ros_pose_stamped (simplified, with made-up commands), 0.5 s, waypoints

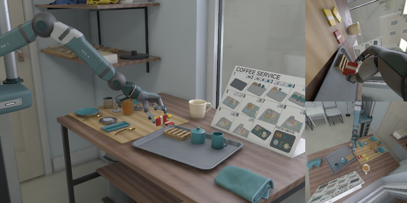R 447 635 90, 56 16 -81, -5 99 16, 33, tips 16 12 125, 14 76 125, 6 45 62. Base. Camera 1595 -168 586, -80 53 -29, 56 83 -2
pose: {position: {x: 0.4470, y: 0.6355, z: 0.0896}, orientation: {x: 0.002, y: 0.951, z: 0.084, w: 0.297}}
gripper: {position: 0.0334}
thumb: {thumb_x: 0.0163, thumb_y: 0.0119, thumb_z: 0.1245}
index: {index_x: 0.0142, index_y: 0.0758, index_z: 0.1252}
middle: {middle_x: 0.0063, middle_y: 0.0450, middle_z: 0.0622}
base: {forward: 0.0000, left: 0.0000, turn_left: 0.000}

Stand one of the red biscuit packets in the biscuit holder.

pose: {position: {x: 0.4654, y: 0.6760, z: 0.0913}, orientation: {x: -0.117, y: 0.910, z: 0.053, w: 0.395}}
gripper: {position: 0.0186}
thumb: {thumb_x: 0.0164, thumb_y: 0.0239, thumb_z: 0.1235}
index: {index_x: 0.0155, index_y: 0.0644, index_z: 0.1236}
middle: {middle_x: 0.0064, middle_y: 0.0450, middle_z: 0.0622}
base: {forward: 0.0000, left: 0.0000, turn_left: 0.001}
